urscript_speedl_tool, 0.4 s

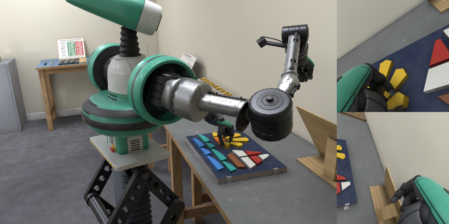R 402 302 1069, 1 100 0, 52 -1 86, 27, tips 15 18 125, 15 76 126, 7 44 74, -10 40 66, -21 39 60. L 236 632 1397, 5 100 2, -87 5 -49, 10, tips 15 -29 124, 15 -63 125, 6 -44 70, -10 -41 62, -21 -40 56. Base. Camera 1522, -2 32 95, 100 5 0

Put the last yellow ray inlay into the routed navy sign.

speedl(in_tool([0.000, 0.000, 0.000, 0.00, 0.00, 0.00]), a=5) # right
rq_move(183) # right
set_thumb([0.000, 0.000, 0.000]) # right
set_index([0.000, 0.000, 0.000]) # right
set_middle([0.000, 0.000, 0.000]) # right
set_ring([0.000, 0.000, 0.000]) # right
set_little([0.000, 0.000, 0.000]) # right
speedl(in_tool([0.001, -0.001, 0.022, 0.00, 0.00, 0.00]), a=5) # left
rq_move(255) # left
set_thumb([0.000, 0.000, 0.000]) # left
set_index([0.000, 0.000, 0.000]) # left
set_middle([0.000, 0.000, 0.000]) # left
set_ring([0.000, 0.000, 0.000]) # left
set_little([0.000, 0.000, 0.000]) # left
set_base([0.000, 0.000, 0.000])
